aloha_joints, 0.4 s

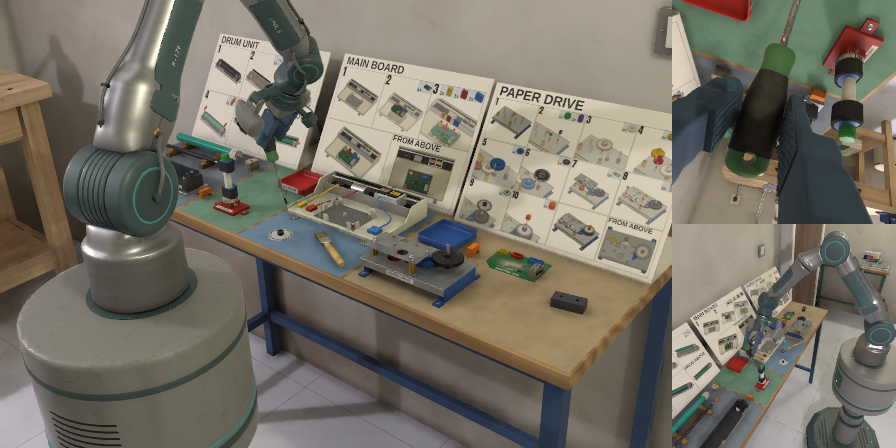R joints 10 32 108 56 44 -120, 604 41 154, 26 53 -81, -92 40 -3, 32. Torso joints 220. Base. Camera -819 -651 741, 83 31 -46, 32 -94 -6
[0.180, 0.563, 1.889, 0.970, 0.766, -2.102, 0.36, 0.220, 0.000, 0.000, 0.000]

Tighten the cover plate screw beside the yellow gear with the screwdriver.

[0.177, 0.602, 1.882, 0.956, 0.757, -2.102, 0.20, 0.219, 0.000, 0.000, -0.001]
